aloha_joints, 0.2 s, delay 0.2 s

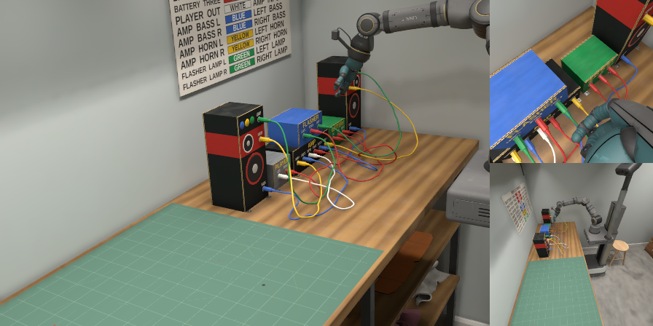R joints 63 47 69 80 143 -60 -91, 574 -104 226, 23 70 -68, 28 -72 -64, 18, tips 14 18 91, 14 61 92, 6 36 62. Torso joints 548. Base. Camera -136 1420 664, 53 -77 -35, -84 -54 -7
[1.102, 0.822, 1.200, 1.401, 2.487, -1.055, -1.585, 0.22, 0.014, 0.018, 0.091, 0.014, 0.061, 0.092, 0.006, 0.036, 0.062, 0.548, 0.000, 0.000, 0.000]

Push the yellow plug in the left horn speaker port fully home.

[1.051, 0.871, 1.199, 1.340, 2.490, -1.091, -1.600, 0.23, 0.014, 0.018, 0.091, 0.014, 0.061, 0.092, 0.006, 0.036, 0.062, 0.548, 0.000, 0.000, 0.000]
